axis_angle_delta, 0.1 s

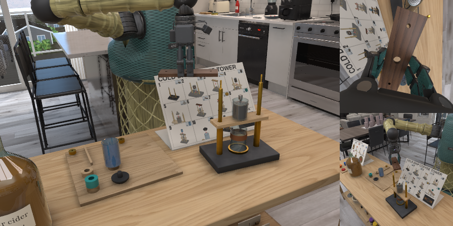R 729 -316 328, 0 0 -100, 74 -68 0, 57. Camera 1494 -894 571, -77 51 -38, 57 82 -5

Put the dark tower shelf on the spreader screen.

position: 4.2 4.1 1.7; rotation: -0.01 -0.04 1.00 10.8; gripper: 4.8
